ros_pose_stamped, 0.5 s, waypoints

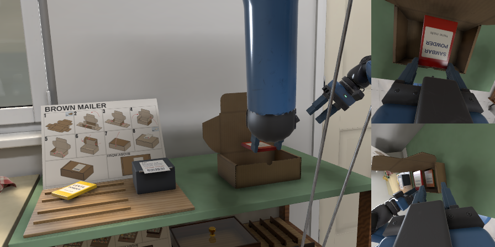R 477 -197 203, 40 60 -69, 3 -77 -64, 40. L 451 6 121, 28 0 -96, -1 -100 0, 73. Base. Camera -428 517 376, 95 -27 -17, -28 -96 -4
right_pose: {position: {x: 0.4773, y: -0.1971, z: 0.2030}, orientation: {x: -0.919, y: 0.056, z: -0.200, w: 0.336}}
right_gripper: {position: 0.0402}
left_pose: {position: {x: 0.4514, y: 0.0056, z: 0.1205}, orientation: {x: 0.990, y: -0.002, z: 0.144, w: 0.002}}
left_gripper: {position: 0.0730}
base: {forward: 0.0000, left: 0.0000, turn_left: 0.000}

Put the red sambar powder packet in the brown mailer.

right_pose: {position: {x: 0.4774, y: -0.1971, z: 0.2030}, orientation: {x: -0.919, y: 0.056, z: -0.199, w: 0.336}}
left_pose: {position: {x: 0.4610, y: 0.0063, z: 0.0653}, orientation: {x: 0.990, y: -0.002, z: 0.144, w: 0.002}}
left_gripper: {position: 0.0636}
